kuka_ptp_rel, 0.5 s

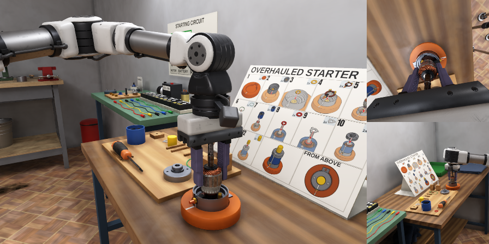R joints -12 100 96 107 82 80 20, 609 -322 78, 0 -2 -100, -92 40 -1, 43. Torso joints 609. Camera 241 -568 298, 74 63 -25, 64 -77 -2

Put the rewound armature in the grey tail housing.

PTP_REL {A1 -0.13, A2 -0.02, A3 0.06, A4 0.17, A5 0.02, A6 -0.05, A7 -0.03}
GRIP(55.0)
